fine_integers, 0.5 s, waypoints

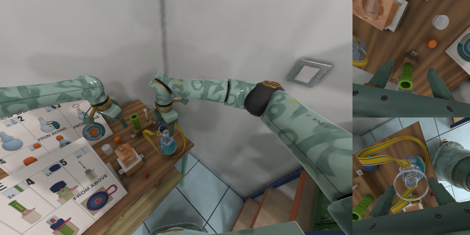R 487 -5 984, 0 0 -100, -88 -47 0, 71. L 548 218 981, 13 -9 -99, 55 83 0, 70. Base. Camera 142 -9 1392, 70 -8 -71, -12 -99 0
48680,-481,98352,-26867,16179,0,7114,54771,21772,98067,8587,28590,-761,6985,0,0,0

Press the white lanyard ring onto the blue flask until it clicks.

48604,-208,92810,-26867,16181,-3,6119,54774,21784,98055,8586,28591,-763,6985,1,-4,0
